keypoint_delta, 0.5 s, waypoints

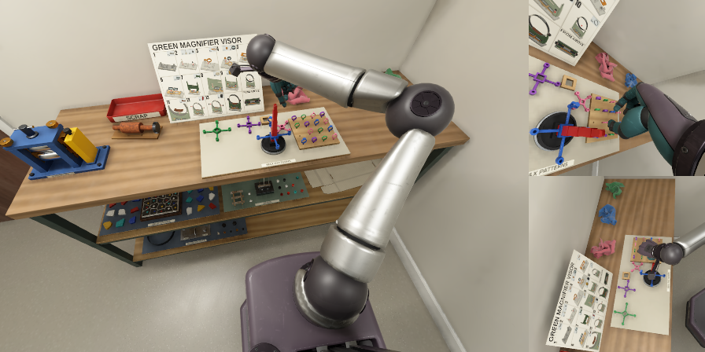R 70 448 628, 29 95 -5, 24 -2 97, 10, tips 15 29 124, 15 65 125, 6 43 74, -10 40 66, -22 39 59. Base. Camera 643, 0 82 57, 100 0 0

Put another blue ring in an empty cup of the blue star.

R582623448508501525481502526t500500500i500500500m500500500r500500499l500500500 B500500500
